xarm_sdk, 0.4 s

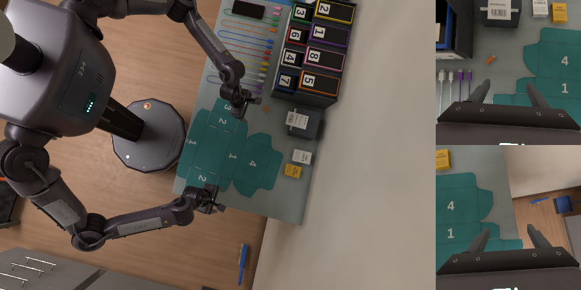R 577 -202 95, 42 0 -91, 0 -100 0, 82. L 577 196 95, 42 0 -91, 0 -100 0, 79. Base. Camera 551 -105 1246, -4 11 -99, 94 33 -1
right.set_servo_cartesian([577.0, -201.6, 95.2, 179.9, -24.5, 0.0])
right.set_gripper_position(634)
left.set_servo_cartesian([577.5, 196.0, 95.5, 180.0, -24.6, -0.2])
left.set_gripper_position(612)
base.move(0.0, 0.0, 0.0)

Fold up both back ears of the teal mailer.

right.set_servo_cartesian([578.2, -191.8, 43.8, 180.0, -20.6, -0.1])
right.set_gripper_position(250)
left.set_servo_cartesian([579.5, 185.6, 43.6, 180.0, -20.5, -0.1])
left.set_gripper_position(136)
base.move(0.0, 0.1, 0.0)
